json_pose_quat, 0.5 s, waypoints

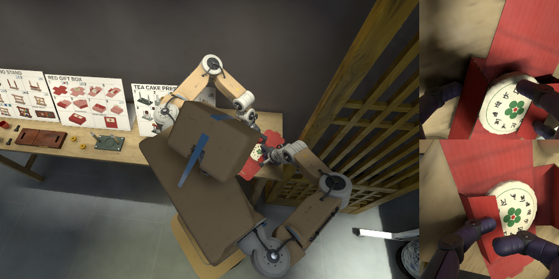R 368 51 41, 3 40 -92, 8 91 40, 0, tips 0 0 146, 0 12 108. L 393 154 23, 17 -26 -95, 53 -79 31, 59, tips 0 38 138, 0 -38 139. Base. Camera -91 -234 1148, 23 42 -88, 82 -56 -5
{"right": {"position": [0.368, 0.051, 0.041], "rotation": [0.009, 0.040, 0.978, 0.203], "gripper": 0.000, "thumb": [0.000, 0.000, 0.146], "index": [0.000, 0.012, 0.108]}, "left": {"position": [0.393, 0.154, 0.023], "rotation": [0.150, 0.946, 0.285, 0.044], "gripper": 0.059, "thumb": [0.000, 0.038, 0.138], "index": [0.000, -0.038, 0.139]}, "base": [0.000, 0.000, 0.000]}

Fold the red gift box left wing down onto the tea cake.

{"right": {"position": [0.368, 0.049, 0.036], "rotation": [0.008, 0.042, 0.979, 0.200], "gripper": 0.008, "thumb": [0.000, -0.014, 0.151], "index": [0.000, 0.012, 0.109]}, "left": {"position": [0.396, 0.141, 0.032], "gripper": 0.060}}
